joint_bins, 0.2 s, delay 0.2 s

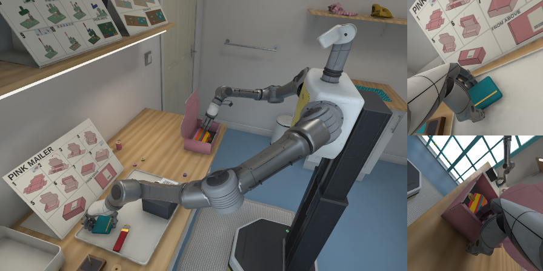R joints 17 53 -22 105 83 -63 -69, 582 -320 38, 31 3 -95, 2 100 4, 56, tips 13 15 134, 25 87 135, 6 87 135, -11 87 131. L joints 50 55 -70 61 52 -35 50, 774 514 21, 1 1 -100, -97 -24 -1, 64, tips 12 -11 134, 25 -91 135, 6 -91 135, -11 -91 131. Torso joints 819. Base. Camera 293 1006 851, 19 -81 -55, -96 -27 7

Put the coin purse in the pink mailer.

128 128 128 128 128 128 128 142 128 128 128 128 128 128 128 128 128 128 128 128 130 134 130 137 129 122 129 119 128 128 129 128 128 128 128 128 128 128 128 128 128 128 128 128
